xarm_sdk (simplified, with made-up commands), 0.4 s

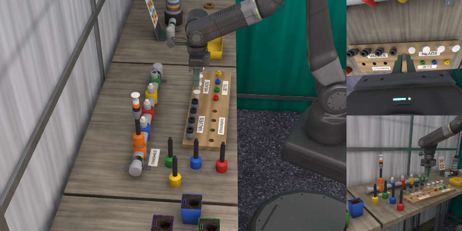R 493 165 113, -1 0 -100, 45 -89 -1, 11. Base. Camera -189 1369 1063, 43 -66 -62, -84 -53 -1
arm.set_servo_cartesian([492.9, 165.2, 113.4, -179.6, 0.2, 26.7])
arm.set_gripper_position(88)
base.move(0.0, 0.0, 0.0)

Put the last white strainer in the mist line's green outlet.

arm.set_servo_cartesian([596.9, 154.6, 125.6, -179.8, 0.1, 26.7])
arm.set_gripper_position(61)
